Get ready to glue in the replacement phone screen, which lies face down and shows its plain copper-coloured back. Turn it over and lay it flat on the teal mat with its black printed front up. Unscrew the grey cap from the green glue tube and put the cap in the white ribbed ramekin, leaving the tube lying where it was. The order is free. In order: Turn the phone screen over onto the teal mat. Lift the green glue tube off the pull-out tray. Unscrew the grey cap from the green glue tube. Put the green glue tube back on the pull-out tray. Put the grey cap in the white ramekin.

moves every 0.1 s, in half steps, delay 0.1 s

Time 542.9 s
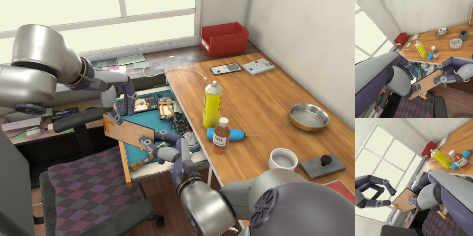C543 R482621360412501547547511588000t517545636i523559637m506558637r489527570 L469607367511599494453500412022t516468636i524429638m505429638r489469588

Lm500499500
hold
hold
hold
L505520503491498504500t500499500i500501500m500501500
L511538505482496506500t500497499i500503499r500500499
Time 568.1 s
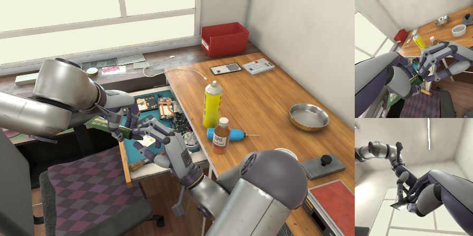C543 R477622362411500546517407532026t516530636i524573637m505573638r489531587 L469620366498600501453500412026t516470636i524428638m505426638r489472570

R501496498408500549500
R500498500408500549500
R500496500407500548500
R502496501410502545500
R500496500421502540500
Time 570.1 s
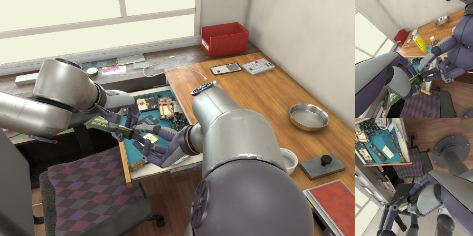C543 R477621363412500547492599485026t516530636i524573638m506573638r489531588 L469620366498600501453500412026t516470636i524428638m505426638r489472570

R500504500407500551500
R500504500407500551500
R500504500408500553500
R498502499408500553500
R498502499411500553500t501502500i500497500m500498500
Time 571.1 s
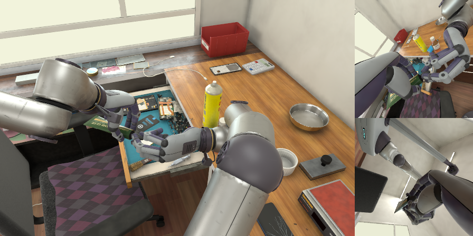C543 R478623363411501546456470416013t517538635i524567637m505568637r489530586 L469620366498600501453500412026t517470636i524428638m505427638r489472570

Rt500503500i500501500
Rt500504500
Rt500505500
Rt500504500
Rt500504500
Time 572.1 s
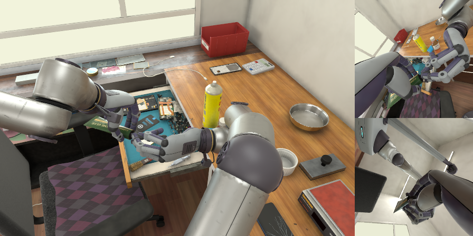C543 R477623363411500546456469416008t517543636i524566638m506568637r489529584 L469620366498600501453500412026t516470636i524428638m506427638r489472570

Rt502518493i499490497m500492497r500499495
Rt502519492i499489496m500491496r500499495
Rr500499495
R500498500504500498500t501518493m500492497r500499495
R502498501524500489500t501516494i499491497m500493497r500499495
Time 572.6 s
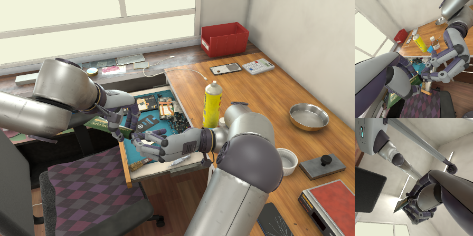C543 R477622363411500546456470415007t517543636i524566637m506568637r489527576 L469620366498600501453500412026t516470636i524428638m506427638r489472570

R502498501546500475500t501515494i499492497r500500496
R499498502568502462500t501514495m500494497r500501497
R501496503585502454500t500513496m500494498r500501497 L500500500
R502496501592500451500t501515494m500494497
R500494500593500449500t501517493i499491497m500493497
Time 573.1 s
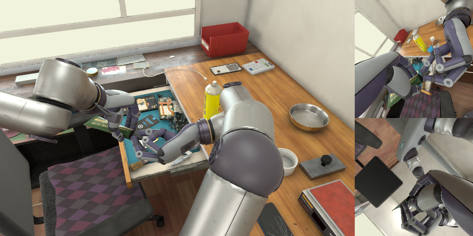C543 R478622364412499547456535417008t517543636i524566637m506568637r489528571 L469620366498600501453500412026t516470636i524428638m506427638r489472570

R500494500593500449500t502519493i499490497m500492497
R500494500593500449500t501518493
R501496498590502450500
R499496497590502450500t501517493m500491496
R499496497586502452500
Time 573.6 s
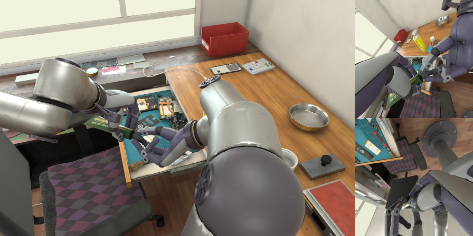C543 R478621363411499546489598482007t517544636i524566638m506568637r489528570 L469620366498600501453500412026t516470636i524428638m505427638r489472570

R498496499581502456500
R498498499568502462500
R499500497554502470500
R501502498546502475500
R500502500545500476500
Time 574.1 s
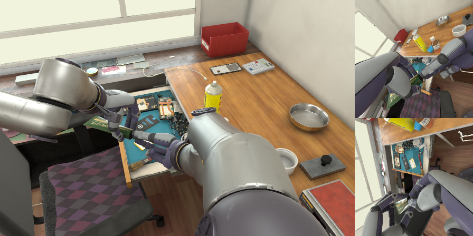C543 R477620362411500547523586546007t517543636i524566638m505568637r489528570 L469620366498600501453500412026t517470636i524428638m505427638r489472570

R498500499545500476500
R498500499544500475500
R498500499544500475500
R498500499545498476500
R498500499550498477500
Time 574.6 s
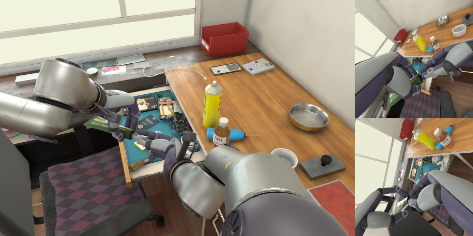C543 R477621362412501547540553575007t517543636i524565638m505568637r489528570 L469620366498600501453500412026t517470636i524428638m505427638r489472570

R500502500557500472500
R500502500565500468500
R500502500575500462500
R500502500586500457500
R500502500592500454500
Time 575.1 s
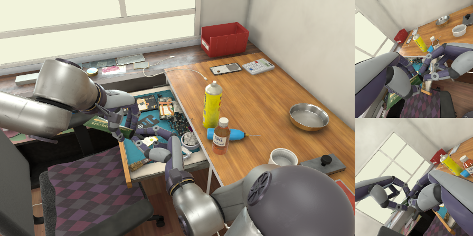C543 R477621362412501547545478586007t517543636i524565638m505568637r489528570 L469620366498600501453500412026t517470636i524428638m506427638r489472570

R500502500596498452500
R500504500595498453500
R499504502597498454500
R499504502595498453500
R499504502596498452500
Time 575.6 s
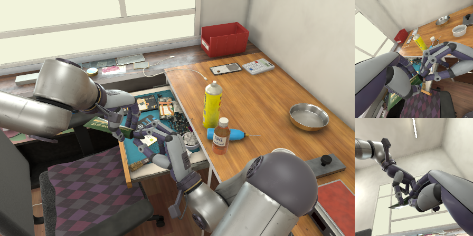C543 R477622362412501548520410538007t517543636i524565638m506567637r489528570 L469620366498600501453500412026t517470636i524428638m505427638r489472570

R500502500587496455500
R499502502570496463500
R499500502548498476500
R500500500
R498500499505498496500 Lt500471490
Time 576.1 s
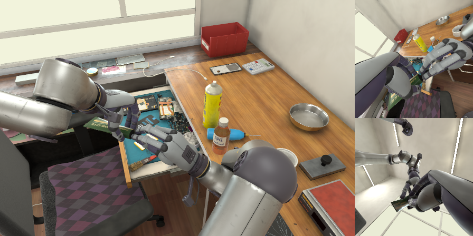C543 R478622362412500547488404476007t517543636i524565638m506568637r489528570 L469620366498600501453500412026t517470636i524428638m505427638r489472570

R498500499
Rt500517494m500492497
L497500501
L494500501
Rt500514495i499492497m500494497 L490500505
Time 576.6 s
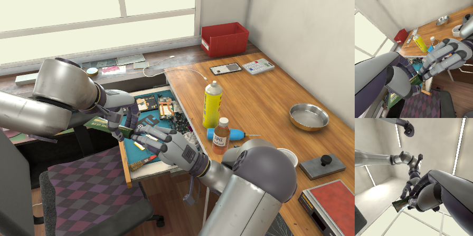C543 R477622362412500547487404476007t517543636i524565638m505568637r489528570 L468620366498600501453500412026t516470636i524428638m505427638r489472570

Rt500510496i500493497m500495497 L486500508
L479500511
Ri500494498m500494498 L475500513
Rt501512496m500495498 L478506524499496502500
L485520543496488507500
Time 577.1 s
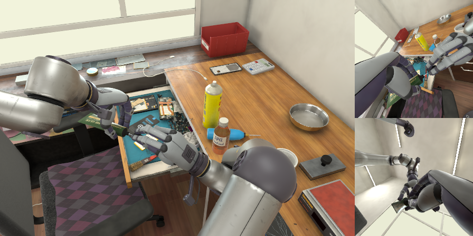C543 R477622362412500547487404476008t516542636i524565637m505568637r489528570 L463621370498600500454499411026t516470636i524428638m505427638r489472570

R518504502497498489500 L495526546495484508500
R550512507493494470500 L503522533497486505500
R579520514485492455500 L510524530497484505500
R593526518478496449500t502512496i500493498m500494498 L517534544493480507500
R599528519472504447500t502514495i499492497m500493497 L526550561492472509500
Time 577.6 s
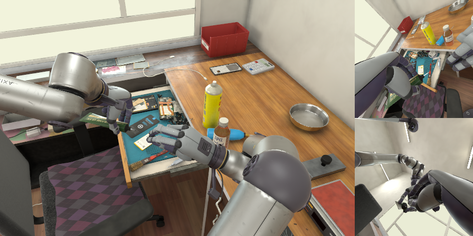C543 R492628364414531541460410484008t516543636i524565637m506568637r489528570 L464629381492599494469491405026t515470636i524428638m505427638r489472570

R602526521465510450500t502516494i499491497m500492496 L534566573492464509500t503470490
R604528522462516455500t502517494i499490497m500491496 L538576578492460509500
R603528524460522458500 L540578579493460507500
R603528524458528462500 L543578579496460502500
R603528524456534465500 L544578577500460500500
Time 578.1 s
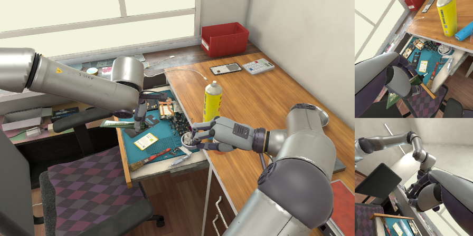C543 R519637370438572533429431518007t516543636i524565638m506568637r489528570 L473646400489598482502483402026t516470636i524428638m505427638r489472570

R603528527456538468500 L546576578501460498500
R602528529459542472500 L546576578503460495500
R600528529461546476500 L546576574507462493500
R600530532464550478500 L546578574508462491500
R600532532468552480500 L545580568509462489500
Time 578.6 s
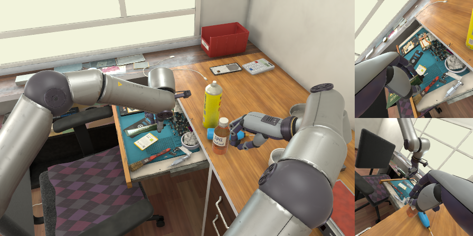C543 R552647377473595515436471571007t516543636i524565638m506568637r489528570 L487670422501598482540483410026t516470636i524428638m505427638r489472570

R600532532471554482500 L540584560512464489500
R600530532476554482500 L531586548511470490500
R600530532481554481500 L523586535508478491500
R595532526487550483500 L515578521506484494500
R585534522491544485500 L508568510505492496500
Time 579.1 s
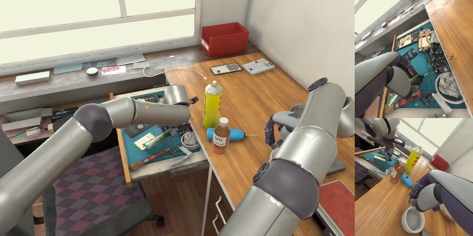C543 R578654384490600503472495596007t516543636i524565638m506568637r489528570 L494691434512599489560484421026t516470636i524428638m506427638r489472570

R568540516494534487500 L505554503
R546546512497524489500 L499544502
R526538507500514493500 L500528500t502484496i500509498m500509497
R508520503 L500512500t501500500i500499500m500501500
Rt503514495i499492497m500493497 Lt500501500m500499500
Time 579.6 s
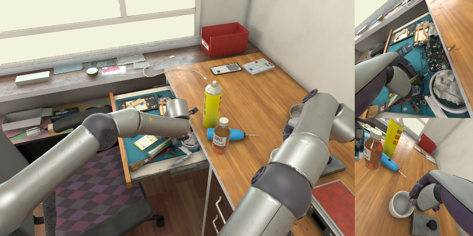C543 R593663387499600500496500600007t516543636i524565638m505568637r489528570 L495703435514599491561485422028t516472637i524428638m506427638r489472570

Rt503511496i500494497m500495498 Lt500501500i500498500m500498500
Lt500501500i500498500m500497500
R499502502 Lt500501500i500497500m500496501
Rt501511496 Lt500506500i501493500m500491501r500500507
Lm500489501r500499510
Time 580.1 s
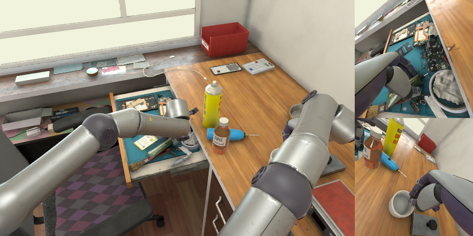C543 R593664387500600500496500600008t518543636i524566637m505568637r489528570 L495703435514599491561485422033t516474637i525425638m506426637r489472571

Lt500503500m500488501r500499510
Li500498500m500490501r500498510
Lt501499500r500498508
Lm500492502
Lm500493502r500499503
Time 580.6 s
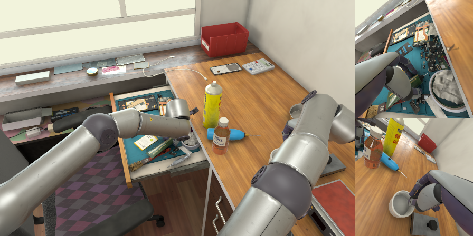C543 R593664387500600500496500600008t517543636i524566637m506568637r489528570 L495703435514599492561485422043t516478637i525419638m506418637r489470586

hold
hold
R497526501 L499476502m500493503
R497552501 L496446500
R497558501 L487420490m500502500
R497548501 L475408480m500507499
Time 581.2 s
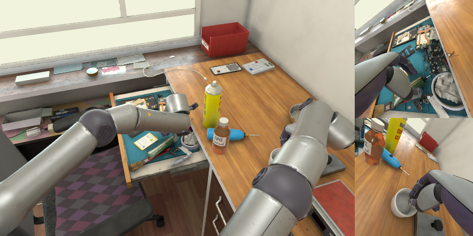C543 R592672387500600500496500600008t517543636i524566637m505568637r489528570 L494693434514599491561485422046t517478637i525419638m506412639r489469588

R497542501t500510496 L460402470
R500534500 L449408461m500504499
R500528500 L449420461
R500522500t500508498i500495499m500496499 L458436469
R500512500t500503500i500498500m500499500 L476462482
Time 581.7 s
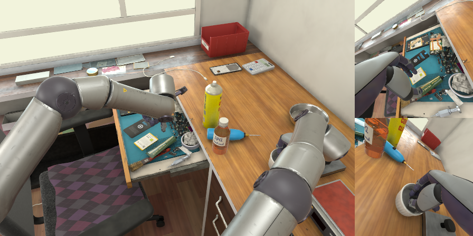C543 R592681387500600500496500600008t517542636i524565637m506568637r489528570 L482670425514599492561485422042t517478637i525419638m506419638r489469588

Rt501500500i500501500m500501500
Rt500499500i500502500m500502500
hold
Rt500500499
L500500500
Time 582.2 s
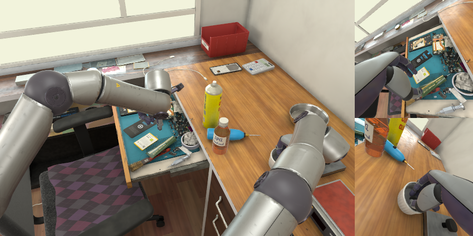C543 R592682387500600501496499600011t517540637i524567637m506569637r489528570 L481668424514599491561485422042t517478637i525419638m505419638r489469588

hold
hold
Rm500502500
R500498500
R500480500
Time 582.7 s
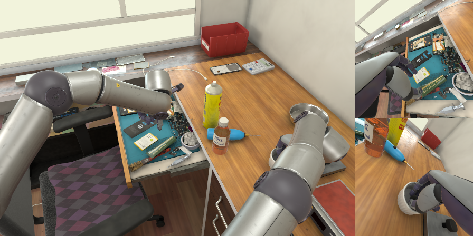C543 R592681387500600500496500600011t517541636i524568637m506569636r489528570 L481668424514599491561485422042t517478637i525419638m506419638r489469588

R498456499
R496430495
R491416488m500498500
R482408477m500496500
R476412471m500496500
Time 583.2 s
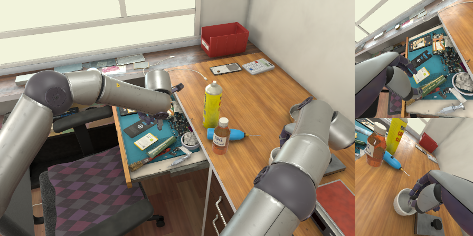C543 R590663384500600501496499600012t517540636i524568637m505569637r489528570 L481668424514599491561485422042t517478637i525419638m505419638r489469588

R477422469m500497500
R480438476t500501500i500498499m500497499
R488464485
Rt500502500i500498500m500497499
hold
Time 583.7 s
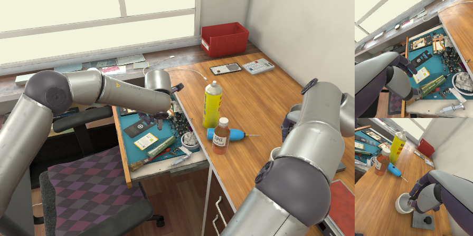C543 R586649379500600500496500600011t517539636i524566637m506567637r489528570 L481668424514599491561485422042t517478637i525419638m505419638r489469588

hold
Rt499503500
R502504501m500497499
R510528511t499504499
R520556524
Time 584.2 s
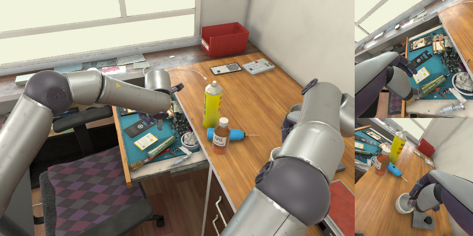C543 R586650380500600500496500600010t517539637i524566637m506566637r489528570 L481668424514599491561485422042t517478637i525419638m506419638r489469588

R527582533
R529590532t500504498
R520586524
R511572512t500505498
R504554505
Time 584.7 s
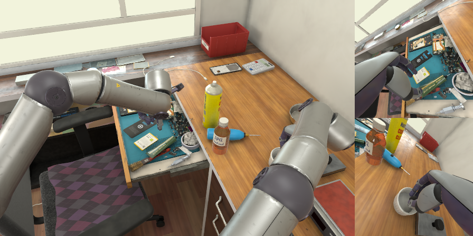C543 R592672387499600500496500600010t517540636i524566637m506566637r489528570 L481668424514599491561485422042t517478637i525419638m506419638r489469588

R501538503t499503499i500500499m500498499
R500520500t499501499i500503499m500500499
Rt499500499m500501499
Rt499500499m500501499
Rt499499499
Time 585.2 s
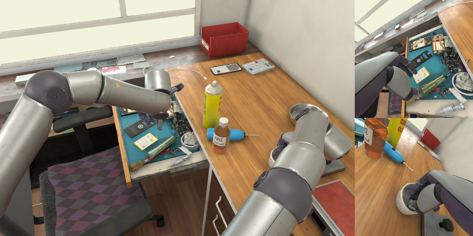C543 R592679387500600500496500600012t517540635i524568636m506568636r489528570 L481668424514599491561485422042t517478637i525419638m506419638r489469588

Rt500499500i500500501
hold
Rt500499501m500501500
hold
Rt501499501m500501501r500500501
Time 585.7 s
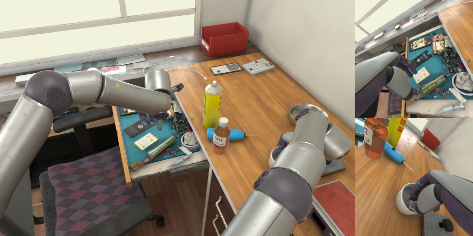C543 R592679387500600500496500600015t516538636i524569637m506569636r489528570 L481668424514599491561485422042t517478637i525419638m505419638r489469588

Rt500495501i500502500m500502501r500501509
Rm500502501r500501512
Rt500495501i500502501r500501512
R500496500t500497500m500501501r500502509
R500478500t500497500i500501500
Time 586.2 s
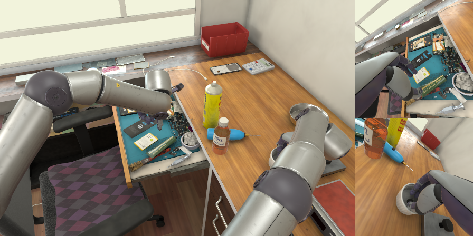C543 R592679387500600500496500600021t516534637i524571638m505571637r489529583 L481668424514599491561485422042t517478637i525419638m506419638r489469588

R500456500
R496430495
R491416488r500500501
R483410478
R477412469
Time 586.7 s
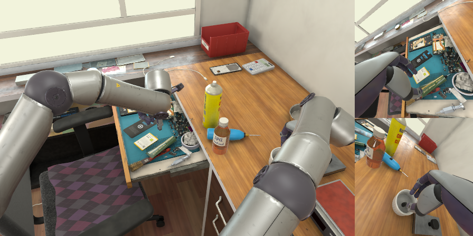C543 R591662385500600501496499600024t516531637i524571638m505572638r489530587 L481668424514599491561485422042t517478637i525419638m506419638r489469588

R476422471
R480438476r500501501
R488464485
hold
hold
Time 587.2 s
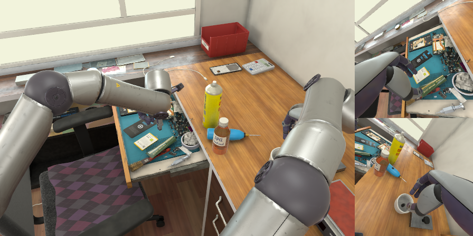C543 R586646379500600500496500600024t516531637i524572638m505572638r489531588 L481668424514599491561485422042t517478637i525419638m506419638r489469588

hold
hold
hold
hold
hold
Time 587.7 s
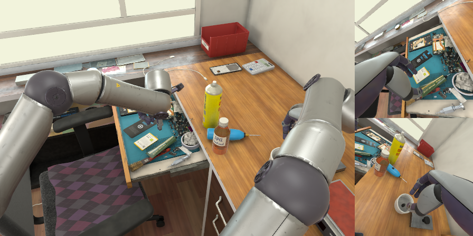C543 R586646379500600500496500600024t516531637i524572638m506572638r489531588 L481668424514599491561485422042t517478637i525419638m505419638r489469588

hold
hold
hold
hold
hold
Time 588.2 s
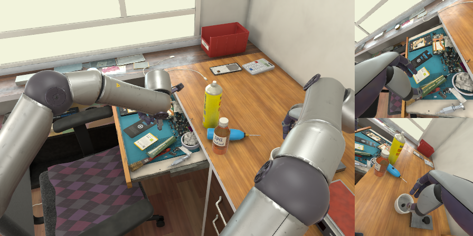C543 R586646379500600500496500600024t516531637i524572638m506572638r489531588 L481668424514599491561485422042t517478637i525419638m506419638r489469588

done
